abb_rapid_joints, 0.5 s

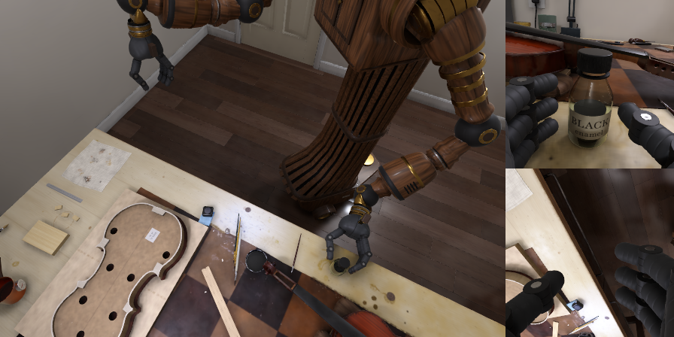R joints 60 -15 52 3 -105 167, 728 -42 257, 8 20 -98, -89 -42 -16, 45, tips 0 -32 144, 23 31 146, 0 30 146, -23 31 146. L joints -38 32 90 -89 -54 -133, 333 603 38, 72 70 -3, 70 -72 0, 53, tips 0 35 144, 23 -36 146, 0 -36 146, -23 -36 146. Torso joints 883. Camera 633 699 847, -15 -50 -85, -95 30 0
T_ROB_R: MoveAbsJ [59.7,-14.5,51.8,2.9,-105.4,167.0], vmax, fine, tool0;
T_ROB_R: g_MoveTo 45.1;
T_ROB_R: Set_thumb [0.0,-32.3,144.4];
T_ROB_R: Set_index [23.0,30.5,146.3];
T_ROB_R: Set_middle [0.0,30.5,146.3];
T_ROB_R: Set_ring [-23.0,30.5,146.3];
T_ROB_L: MoveAbsJ [-37.5,31.7,90.3,-89.1,-54.3,-133.2], vmax, fine, tool0;
T_ROB_L: g_MoveTo 53.1;
T_ROB_L: Set_thumb [0.0,34.7,144.3];
T_ROB_L: Set_index [23.0,-36.1,146.2];
T_ROB_L: Set_middle [0.0,-36.1,146.2];
T_ROB_L: Set_ring [-23.0,-36.1,146.2];
Set_torso [883.2];

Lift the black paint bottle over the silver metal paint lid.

T_ROB_R: MoveAbsJ [59.5,-14.5,52.3,2.9,-105.7,167.0], vmax, fine, tool0;
T_ROB_R: g_MoveTo 45.3;
T_ROB_R: Set_index [23.0,30.6,146.2];
T_ROB_R: Set_middle [0.0,30.6,146.2];
T_ROB_R: Set_ring [-23.0,30.6,146.2];
T_ROB_L: MoveAbsJ [-36.3,32.4,89.2,-88.3,-53.5,-133.2], vmax, fine, tool0;
T_ROB_L: g_MoveTo 54.8;
T_ROB_L: Set_thumb [0.0,37.2,145.2];
T_ROB_L: Set_index [23.0,-35.6,146.8];
T_ROB_L: Set_middle [0.0,-35.6,146.8];
T_ROB_L: Set_ring [-23.0,-35.7,146.8];
